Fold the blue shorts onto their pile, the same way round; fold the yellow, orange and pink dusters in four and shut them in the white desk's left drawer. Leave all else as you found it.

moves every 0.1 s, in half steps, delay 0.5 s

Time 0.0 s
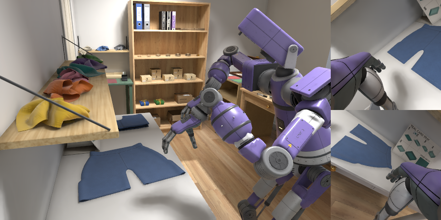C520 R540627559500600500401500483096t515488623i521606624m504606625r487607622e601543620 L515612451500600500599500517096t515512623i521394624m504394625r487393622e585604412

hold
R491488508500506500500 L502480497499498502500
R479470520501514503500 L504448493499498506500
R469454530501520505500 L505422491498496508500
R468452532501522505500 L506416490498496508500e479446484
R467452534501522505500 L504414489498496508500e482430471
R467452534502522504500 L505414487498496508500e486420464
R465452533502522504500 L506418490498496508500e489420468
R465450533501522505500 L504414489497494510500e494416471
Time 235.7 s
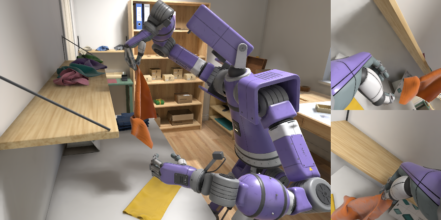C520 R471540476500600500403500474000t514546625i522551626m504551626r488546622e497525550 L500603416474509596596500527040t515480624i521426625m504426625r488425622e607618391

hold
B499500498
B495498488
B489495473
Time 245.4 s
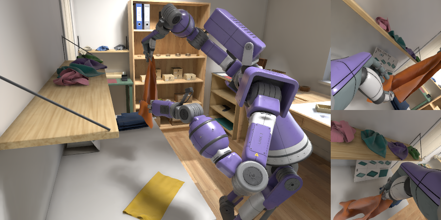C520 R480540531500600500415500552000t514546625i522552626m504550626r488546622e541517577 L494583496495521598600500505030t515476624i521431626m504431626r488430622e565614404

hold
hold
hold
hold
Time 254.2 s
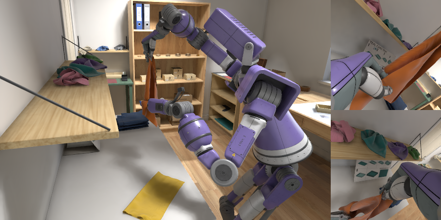C520 R480540531500600500415500552000t514546625i522552626m504550626r488546622e541518577 L488589521495521598600500505001t515464624i521448626m504448626r488446622e554626429

Lt505463482i497521490m501512493
Lt505461480i496523489
hold
Lt506462480
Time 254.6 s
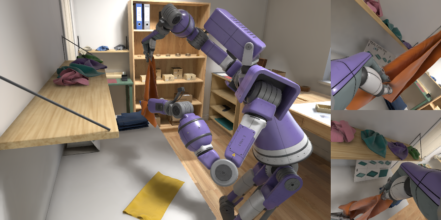C520 R480540531500600500415500552000t514546625i522552626m504550626r488546622e541518577 L488589521495521598600500505000t514464626i522450625m504451627r487452622e554626429

Lm498512493
hold
hold
hold
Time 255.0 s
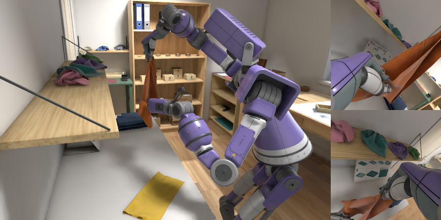C520 R480540531500600500415500552000t514546625i522552626m504550626r488546622e541518577 L488589521495521598600500505000t514461625i522451625m507452626r487453622e554626429

hold
R509508501499498502500 L500502484489504503500
R520516502 L501504466479508504500e488460445
R525522501497498501500 L502502457476508505500e487450435
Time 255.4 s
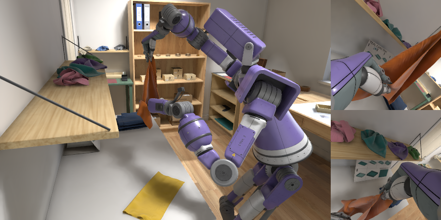C520 R480540531500600500415500552000t514546625i522552626m504550626r488546622e541518577 L489589521495520598600500505000t511461625i521455624m504451626r487453622e554626429

R526524499497496501500 L503502458476508505500
R525528501497496501500 L503504463475510504500
R525526501497496501500 L501500462475510504500
R524526498496496500500 L500500463476508505500
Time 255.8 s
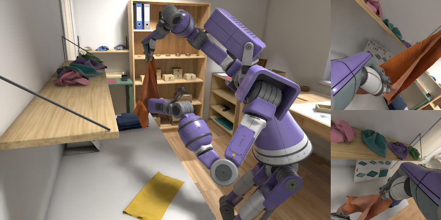C520 R482541531499600500414500551000t514546625i522552626m504550626r488546622e542518579 L489589519496525597600501503000t510461625i521456623m503451626r487453622e552622424

R524526498 L501498462476508505500
R524528498497498501500 L504498465475510504500
R526530499497496501500 L502498464474510506500
R525530496497496501500 L501500466476510505500
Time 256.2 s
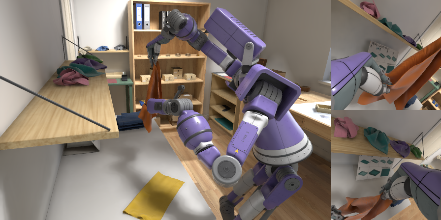C520 R486545531498600499413499549000t514546625i522551626m504550626r488546622e543520583 L489590512501539592600504498000t510460625i521456623m503451626r487453622e551615415

R525530496497496501500 L504498465476508505500
R525530493 L504496465475508504500
R524530495497496501500 L505496468475510504500
R524532495497496501500 L502496469475510504500
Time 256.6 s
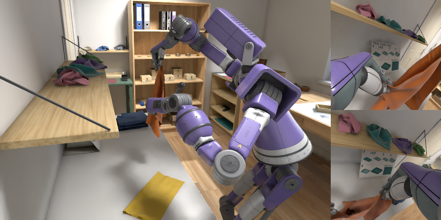C520 R492552531498600496412500547000t514546625i522551626m504550626r488546622e543523589 L490591503505556582599507489000t510460625i521456623m503451626r487453622e549604406

R524532495497496501500 L504496470475510507500
R525534493497496501500e503508511 L504494470475508507500
R524534491497496501500 L504494470475508504500
R524534491497496501500 L504494470475508504500
